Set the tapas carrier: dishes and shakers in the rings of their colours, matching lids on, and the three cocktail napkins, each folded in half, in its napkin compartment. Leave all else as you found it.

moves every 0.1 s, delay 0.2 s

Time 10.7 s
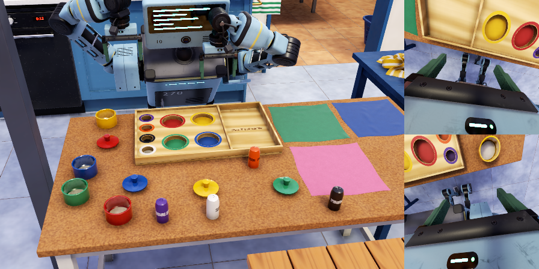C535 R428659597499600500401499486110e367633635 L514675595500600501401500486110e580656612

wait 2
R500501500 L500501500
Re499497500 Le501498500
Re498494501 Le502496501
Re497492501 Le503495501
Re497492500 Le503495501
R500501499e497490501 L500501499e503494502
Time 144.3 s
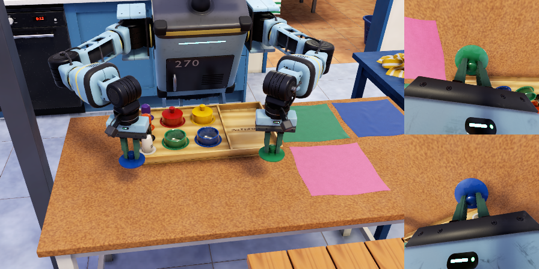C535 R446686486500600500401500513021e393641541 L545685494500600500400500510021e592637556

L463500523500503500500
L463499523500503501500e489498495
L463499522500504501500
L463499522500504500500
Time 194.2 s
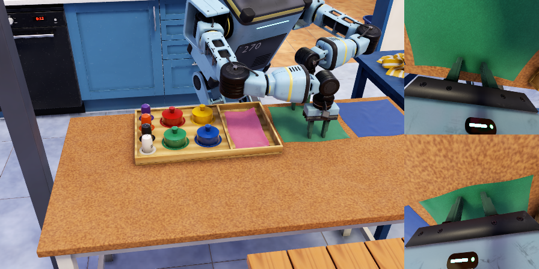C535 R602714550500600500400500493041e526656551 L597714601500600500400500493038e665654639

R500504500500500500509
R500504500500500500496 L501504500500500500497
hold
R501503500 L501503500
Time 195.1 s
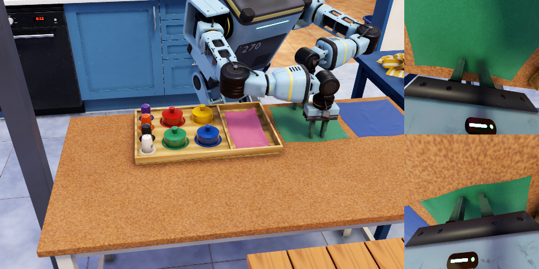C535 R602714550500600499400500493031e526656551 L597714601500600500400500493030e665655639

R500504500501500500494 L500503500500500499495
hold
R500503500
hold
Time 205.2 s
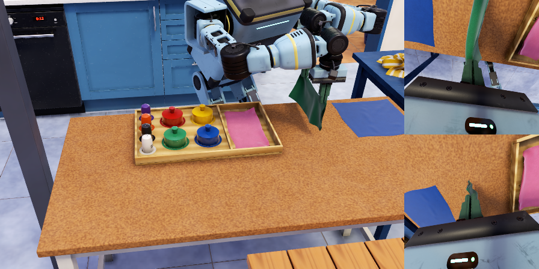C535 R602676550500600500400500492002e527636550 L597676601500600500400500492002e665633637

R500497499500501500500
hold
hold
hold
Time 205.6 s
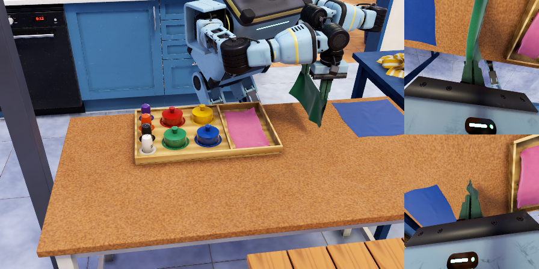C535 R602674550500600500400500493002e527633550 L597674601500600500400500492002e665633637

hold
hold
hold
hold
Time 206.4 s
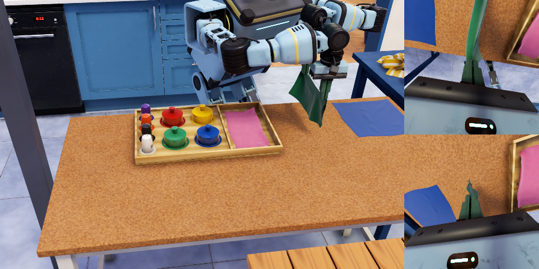C535 R602674550500600501400500493002e527633550 L597674601500600500400500492002e665633637

hold
hold
hold
hold
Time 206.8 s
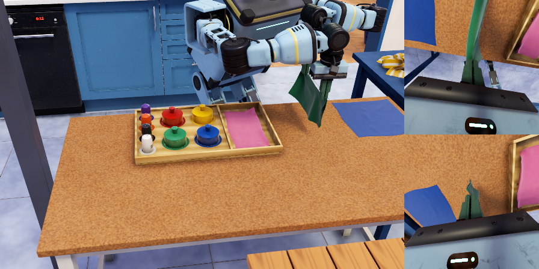C535 R602674550500600501400500493002e527633550 L597674601500600500400500492002e665633637

hold
B499498500
B497493500
B495488500
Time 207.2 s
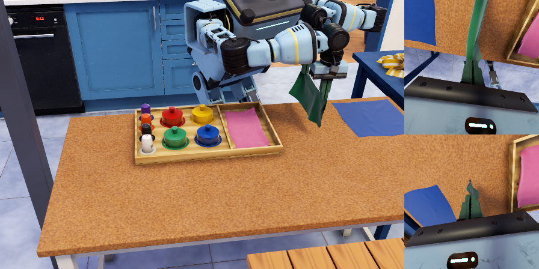C535 R602674550500600500400500493002e527633550 L597674601500600500400500492002e664633637

B492482500
B490478500
R499500500 B488474500
B487470500
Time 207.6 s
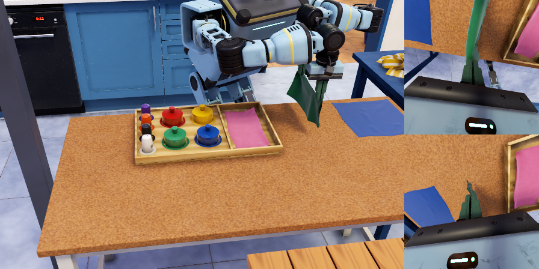C535 R594674548500600501400500493002e519633548 L589674600500600500400500492002e657633635

B486467500
B485465499
B484465499
B484465500
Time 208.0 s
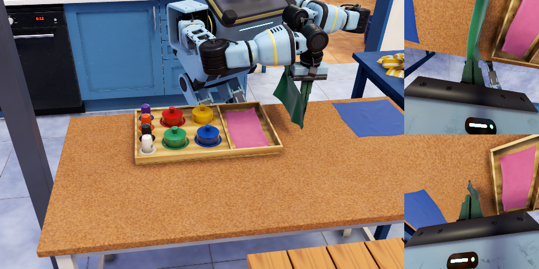C535 R581674546500600500400500493002e503633546 L576674597500600500400500492002e641633633

B485465500
B486466500
B486469500
B487472500
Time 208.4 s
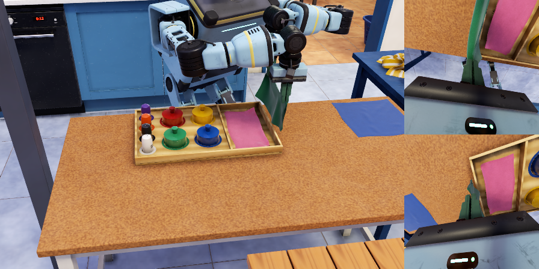C535 R563674543500600500400500493002e487633543 L559674595500600500400500492002e625633630

B489476500
B492480500
B494485500
B496490500
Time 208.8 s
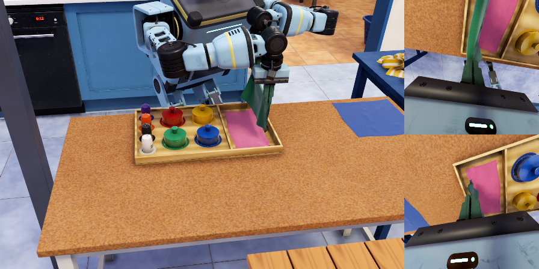C535 R549674541500600500400500493002e475633541 L545674592500600500400500492002e613633628

hold
hold
hold
hold
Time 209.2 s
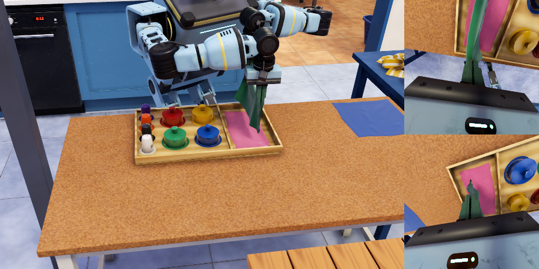C535 R547674540500600501400500493002e472633540 L542674592500600500400500492002e610633627

hold
hold
hold
hold
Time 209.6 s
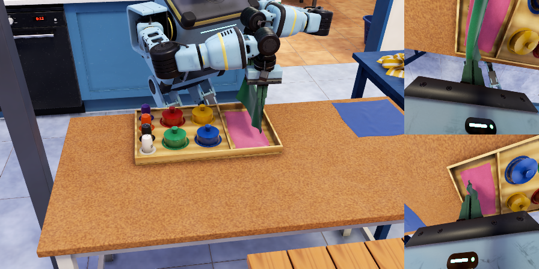C535 R547674540500600500400500493002e472633540 L543674592500600500400500492002e610633627

L500500500
hold
R500500500
hold
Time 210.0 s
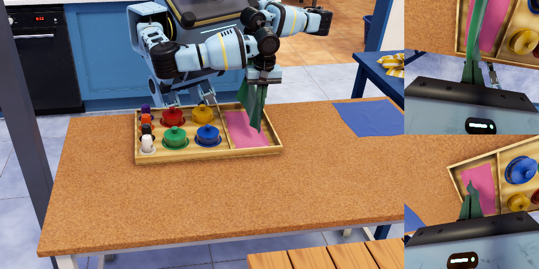C535 R547674540500600500400500493002e472633540 L543674592500600500400500492002e610633627

hold
R499500499 L499500500
R497500499 L497500499
R494501498 L494501498
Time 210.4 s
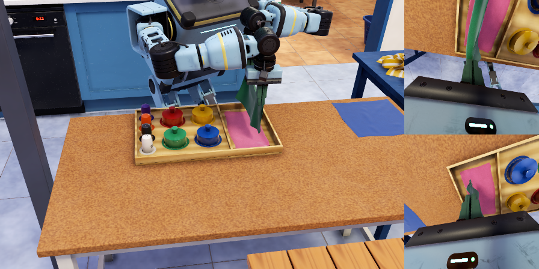C535 R547674540500600500400500493002e472633540 L543674592500600500400500492002e610633627

R491502496500499500500 L491502497
R488502495 L487502495500499500500
R485502494 L484502494
R484502493500499500500 L482503493
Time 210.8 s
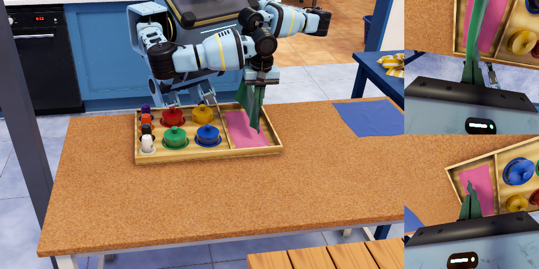C535 R544674539500600500400500492002e468634539 L540674591500600500400500492002e607633625

R484502493 L482503493500499500500
R484502493500499500500 L483503494
R484502494 L483503494
R484504494499499500500 L483504494500499500500
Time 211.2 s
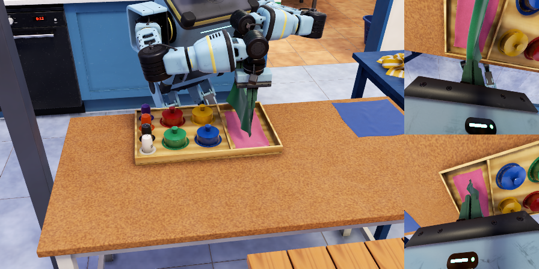C535 R537675537500600500400500491002e461635538 L532675588500600500400500491002e600633620

R484506494 L483506494
R486509495500499501500 L485509495
R488512496 L487512496
R491512497 L490512498
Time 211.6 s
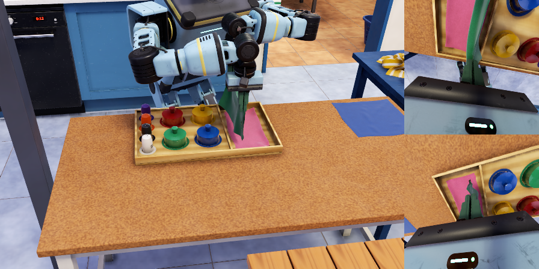C535 R529678534500600500401500490002e454637537 L524678585501600500401501490002e594634616

R494510498 L494510499
R497507499 L496507500
R498505500 L498505500
L499503500
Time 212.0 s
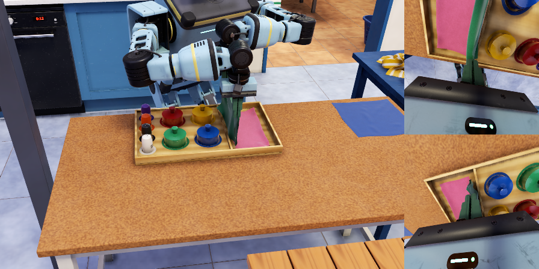C535 R526682533500600500401500490002e451639537 L521683584501600500401501490002e591636614

hold
hold
hold
hold
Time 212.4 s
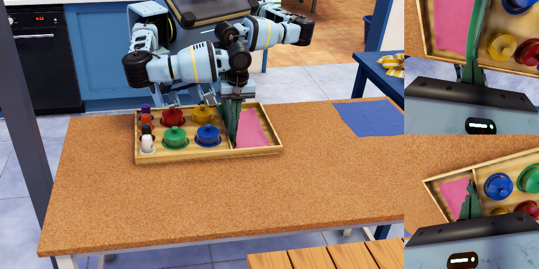C535 R526683533500600500401500490002e451639537 L520684584500600500401500490002e591637614

hold
hold
L501500500
hold
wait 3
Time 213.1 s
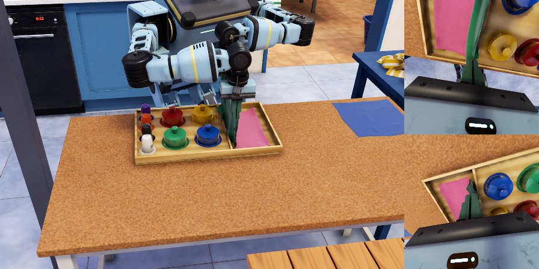C535 R526683533500600500401500490002e451639537 L520684584500600500401500490002e591637614

R501501500 L501500501
R502502500 L502501501500500501500
R505503500500500501500 L505503501
R507504500500500502500 L507504501500500502500
R510505501499500502500 L510506501500500503500
R512506502499500503500 L512507501500500503500
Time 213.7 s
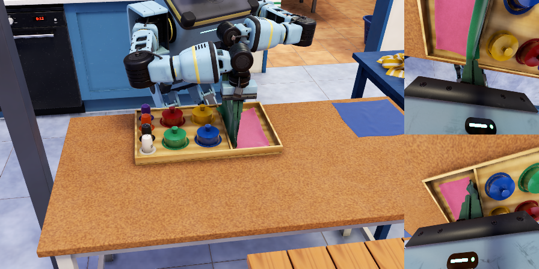C535 R528684533498600500401498490002e453640537 L522685584499600500401499490002e594638616

R513507502499500503500 L513507502500500503500
R513507501499500503500 L513506502500500503500e516504510
R513507501500500504500 L513507502500500504500
R513507502500500504500 L513508501500500504500
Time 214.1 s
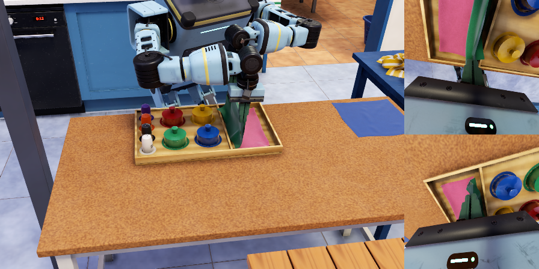C535 R534688534493600499401493490002e461640538 L529688585493600499401493490002e600641620

R512508502499500504500 L512508501500500504500
R512508501499500503500 L511507502500500504500
R512509501499500503500 L512508502499500504500
R511509501499500504500 L512509501499499503500
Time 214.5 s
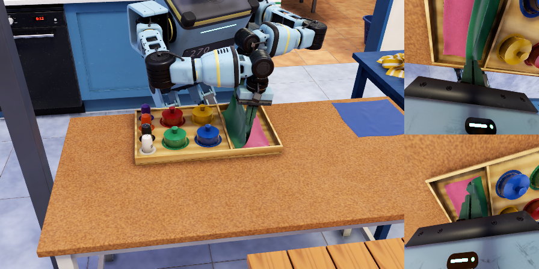C535 R539691535488599499401488490002e470641540 L533691586488599499401488490002e607645624

R511509501499500504500 L511510501500500503500
R511510501500500503500 L511510502500500504500
R511510501500500503500 L511510501500500504500
R511510501499500504500 L511510501500500504500
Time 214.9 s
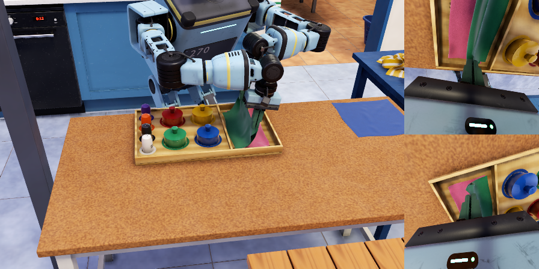C535 R544696535482598498402482490002e478642542 L539696586481598498402481490002e612649630

R510510502499500504500 L510510501500500504500
R510510502499500504500 L510510502499500504500
R510510501499500504500 L510511502499500504500
R510511501499500504500 L510511501499500504500
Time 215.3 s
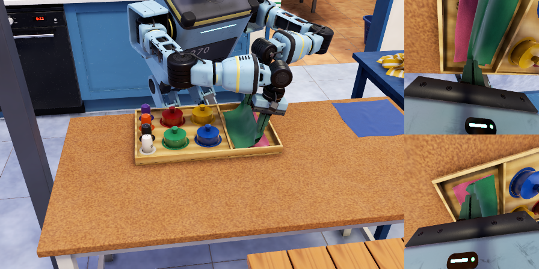C535 R548699536476597498403476490002e486644545 L543700587476597498403476490002e617654635

R509511501499499504500 L510511501500500505500
R509511501499499505500 L509510501500500505500
R508509501499500504500 L507509501500500504500
R506507501499500503500 L506507501499500503500
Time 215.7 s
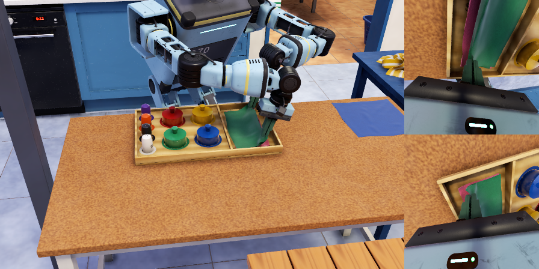C535 R553705536469595496406468490002e494646550 L548705587469595497406469490002e620658641

R503505500500500502500 L504505501
R502503500 L502503500500500501500
hold
hold
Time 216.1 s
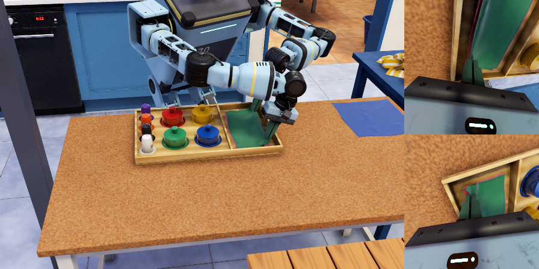C535 R554707536466594496406466490002e498647553 L549707587466594497406466490002e622660644

hold
R500500500500500501522 L500500500500500500522
hold
R500500500500500500500
hold
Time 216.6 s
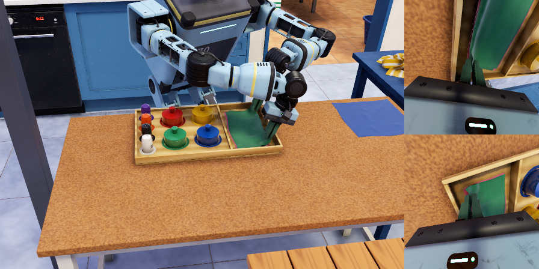C535 R554707536466594496407465490024e499647554 L549707587466594497406466490024e622660644

hold
hold
R501498500 L501498500
R502496500500500499500 L502496500
R503492501500500498500 L503492500500500499500
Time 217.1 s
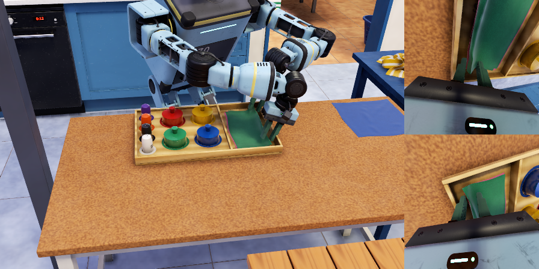C535 R554706536466594496407466490024e499647554 L549707587466594497406466490024e622660644

R503489501500500498503 L503488501500500497503e502488497
R504484501500500497500 L503484501500500496500e501484495
R504482501501500496500 L503482502501500496500
R502482501501500494500 L502482502501500495500
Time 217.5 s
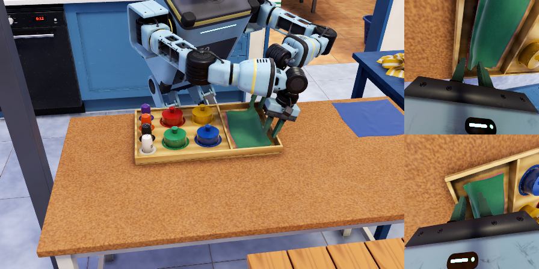C535 R556702537469595496405469490027e498644553 L550702588470595497405470490027e622656643

R499485502501500493505 L500485502501500493505
R498486503501500492500 L498486503501500492500
R497486503501500492503 L497486503501500492503
R497485503501500492500 L496485503501499492500
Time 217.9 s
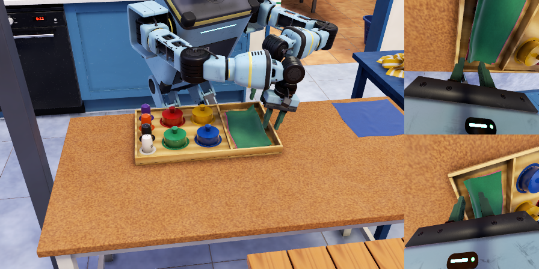C535 R556694538479598497403479490032e492641549 L551695589479598498403479490032e621649640

R497485503501499493503 L496485503501499492503
R497486504502499493500 L496486503501500492500
R497487504502500492500 L497486503501500492500
R497488502501500493500 L498488503501500493500
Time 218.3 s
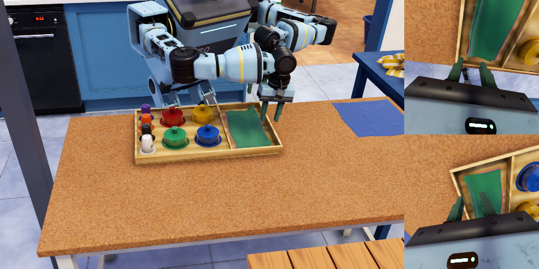C535 R555687539492600499401492489038e484639545 L549687590493600499401493489038e617643634

R498491502501500495500 L498491502501500495500
R499494502501500497500 L498494501
R500497500500500498503 L499496501500500498503
R500498500
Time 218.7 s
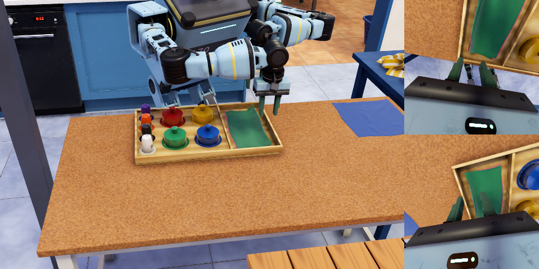C535 R554683540500600500401500489038e479639542 L548684591499600500401499489038e614638631

hold
hold
hold
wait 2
R500502500500500500497 L500502500500500500497
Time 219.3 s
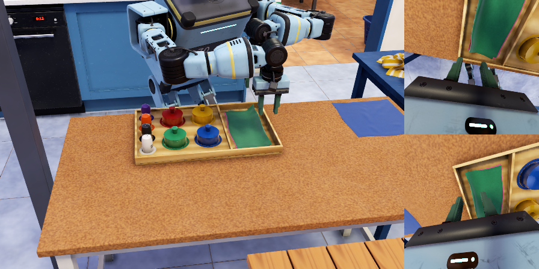C535 R554683540500600500401500489041e478639542 L548683591500600500401500489041e614638631

R499504499500500500493 L499504499500500500493
R498507498 L498507499
R498510497500500500493 L498510498500500500493
R497515495 L497514498
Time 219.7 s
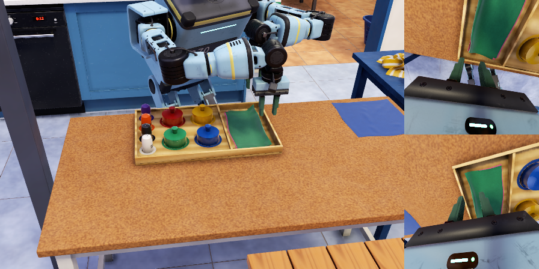C535 R553685540500600500401500489028e478639542 L548686591500600500401500489028e614638630

R496517494500501500493 L496518498500500500493
R496518494 L496519497
R496518495500500500493 L496519497500500500493e496507497
R496518495 L496518498
